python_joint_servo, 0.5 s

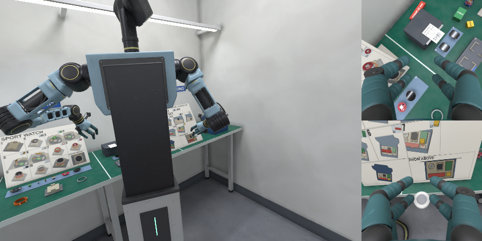R joints -27 20 26 101 79 -52 30, 414 -370 128, 72 39 -57, 39 -91 -12, 27, tips 19 -22 131, 19 22 131, -19 22 131, -19 -22 131. L joints -22 59 6 121 55 -56 84, 445 330 208, 51 -20 -83, -47 -88 -8, 39, tips 19 28 131, 19 -28 131, -19 -27 131, -19 27 131. Torso joints 863. Base. Camera -719 0 506, 95 -23 -23, -25 -97 -8
right.servo_j([-0.469, 0.350, 0.450, 1.756, 1.373, -0.915, 0.515])
right.gripper.move(0.027)
right.move_thumb(0.019, -0.022, 0.131)
right.move_index(0.019, 0.022, 0.131)
right.move_middle(-0.019, 0.022, 0.131)
right.move_ring(-0.019, -0.022, 0.131)
left.servo_j([-0.386, 1.031, 0.096, 2.107, 0.954, -0.975, 1.466])
left.gripper.move(0.039)
left.move_thumb(0.019, 0.028, 0.131)
left.move_index(0.019, -0.028, 0.131)
left.move_middle(-0.019, -0.027, 0.131)
left.move_ring(-0.019, 0.027, 0.131)
torso.move(0.863)
base.move(0.000, 0.000, 0.000)

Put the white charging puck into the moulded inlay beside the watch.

right.servo_j([-0.470, 0.350, 0.449, 1.758, 1.372, -0.915, 0.517])
right.move_index(0.019, 0.021, 0.131)
right.move_middle(-0.019, 0.020, 0.131)
right.move_ring(-0.019, -0.020, 0.131)
left.servo_j([-0.387, 1.031, 0.097, 2.105, 0.957, -0.975, 1.465])
left.move_thumb(0.019, 0.027, 0.132)
left.move_ring(-0.019, 0.027, 0.132)
base.move(0.104, -0.100, -0.045)
